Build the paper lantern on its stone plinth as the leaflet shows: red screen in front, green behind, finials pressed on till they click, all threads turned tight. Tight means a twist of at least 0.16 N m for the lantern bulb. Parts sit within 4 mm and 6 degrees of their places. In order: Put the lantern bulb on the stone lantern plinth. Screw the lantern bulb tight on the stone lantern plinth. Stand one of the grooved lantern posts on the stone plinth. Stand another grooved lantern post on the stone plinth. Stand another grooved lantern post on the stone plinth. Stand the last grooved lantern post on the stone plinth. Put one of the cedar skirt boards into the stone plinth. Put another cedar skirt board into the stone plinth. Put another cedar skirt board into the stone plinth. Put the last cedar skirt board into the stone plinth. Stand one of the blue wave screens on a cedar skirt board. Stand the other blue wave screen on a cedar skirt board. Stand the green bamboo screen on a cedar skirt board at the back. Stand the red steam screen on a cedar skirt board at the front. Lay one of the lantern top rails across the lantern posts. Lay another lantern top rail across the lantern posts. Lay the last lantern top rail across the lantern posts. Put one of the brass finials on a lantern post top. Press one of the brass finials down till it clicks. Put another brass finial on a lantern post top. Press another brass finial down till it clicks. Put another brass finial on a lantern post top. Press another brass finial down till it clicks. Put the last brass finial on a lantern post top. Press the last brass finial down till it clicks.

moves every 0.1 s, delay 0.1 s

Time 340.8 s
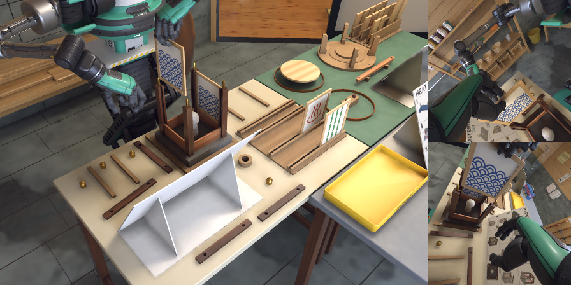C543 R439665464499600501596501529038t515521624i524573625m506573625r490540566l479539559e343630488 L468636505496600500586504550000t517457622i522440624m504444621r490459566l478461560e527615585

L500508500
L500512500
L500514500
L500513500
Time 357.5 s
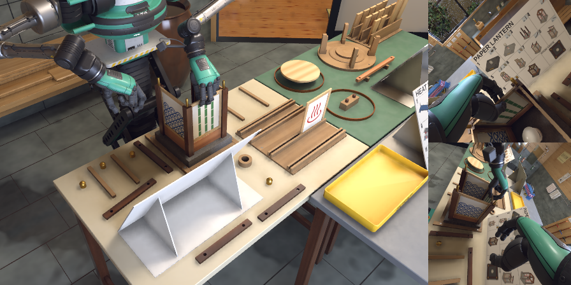C543 R439665464498600501596501529038t515521624i524573625m506573625r490540566l479539559e343630488 L489684500497600499449499586004t517459622i522439624m505442621r490459566l478461560e529618589

L506478499t500503500i500497500m500497500
L515478499499499501500t499507501i500497501m500497502
L532481499499499502500t499509501i501497501m501496502
L549486500498500502500t499509502m501496503
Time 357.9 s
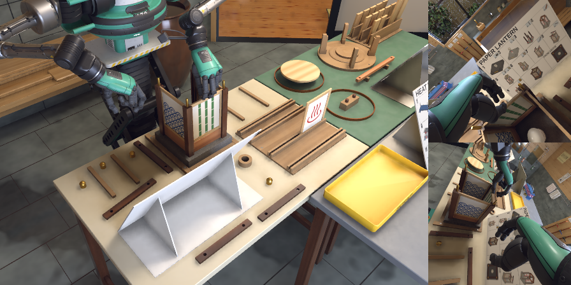C543 R439665464499600501596501529038t515521624i524573625m506573625r490540566l479539559e343630488 L492676500497600499448500586010t517463623i522436624m505439622r490459566l478461560e530615591

L560492504498500503500t499506501i501499501m501496502e512502534
L565499508498499503500t499504501
L565506513498499503500
L563512517498499503500
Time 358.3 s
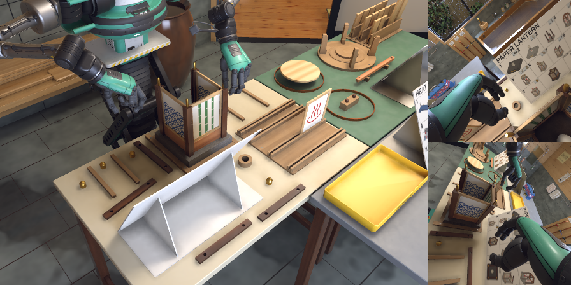C543 R439665464499600501596501529038t515521624i524573625m506573625r490540566l479539559e343630488 L515673501493600496448500585022t516471624i523434625m506435625r490459566l478461560e535616604

L561516521497499503500e507514535
L560518524497499502500e504510531
Re500500500 L558521526498499503500
L557520528498499503500
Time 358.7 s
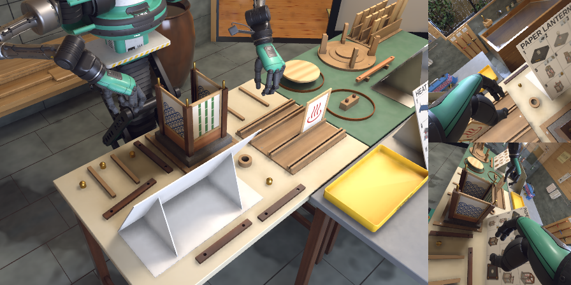C543 R439665464498600501596501529038t515521624i524573625m506573625r490540566l479539559e343630488 L541679509489599493447500585023t515472624i523434625m506434625r490459566l478461560e538622619

L556524530498500503500
L557518529497500502500e500511517
L557517529498499503500e499510512
L556513527498499503500e500510503
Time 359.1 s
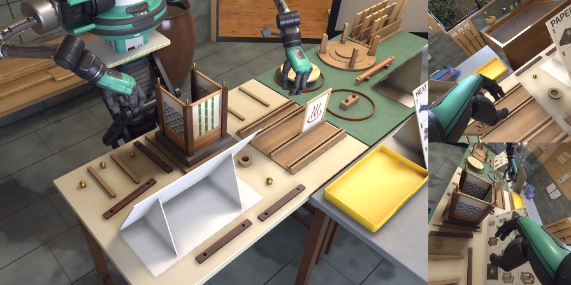C543 R439665464499600501596501529038t515521624i524573625m506573625r490540566l479539559e343630488 L565688521484598489446500584024t515472624i523434625m506434625r490459566l478461560e538628628

L550507521498499502500
L540504514498500501500
L525505507499500501500
L513508503
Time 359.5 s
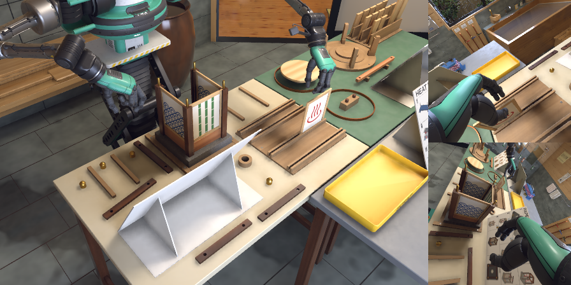C543 R439665464499600501596501529038t515521624i524573625m506573625r490540566l479539559e343630488 L586692530480597486445501584024t515472624i523434625m506434625r490459566l478461560e538632628

L504506500
hold
hold
hold
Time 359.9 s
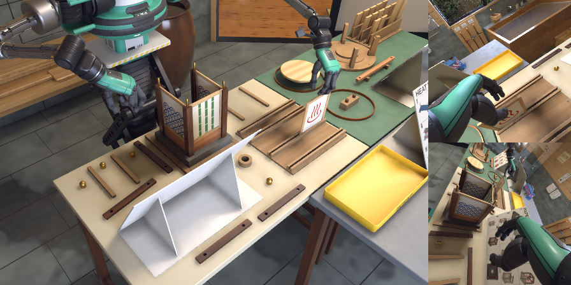C543 R439665464498600501596501529038t515521624i524573625m506573625r490540566l479539559e343630488 L589694531480597486445501584024t515472624i523434625m506434625r490459566l478461560e538633626

hold
Le499505502
Le499511502
Le499513501
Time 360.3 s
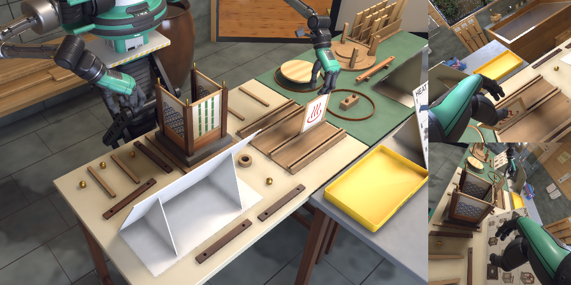C543 R439665464498600501596501529038t515521624i524573625m506573625r490540566l479539559e343630488 L589694531480597486445501584024t515472624i523434625m506434625r490459566l478461560e538636626

Le498514501
Le498515500
Le497516500
Le497516500
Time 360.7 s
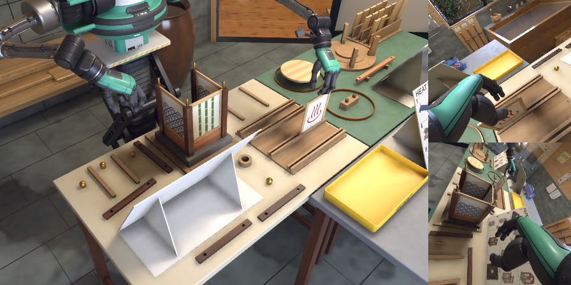C543 R439665464499600501596501529038t515521624i524573625m506573625r490540566l479539559e343630488 L589694531480597486445501584024t515472624i523434625m506434625r490459566l478461560e537640626

Le497516498
Le497515498
hold
hold
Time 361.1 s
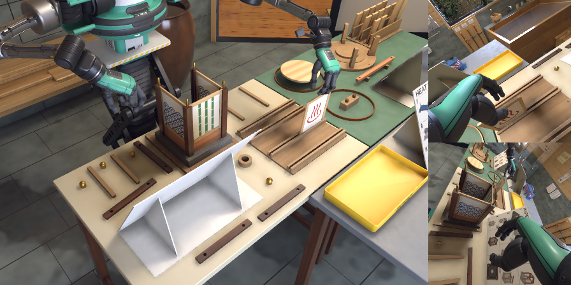C543 R439665464498600501596501529038t515521624i524573625m506573625r490540566l479539559e343630488 L589694531480597486445501584024t515472624i523434625m506434625r490459566l478461560e536646626

L500499500
hold
hold
L500509500
L501518500
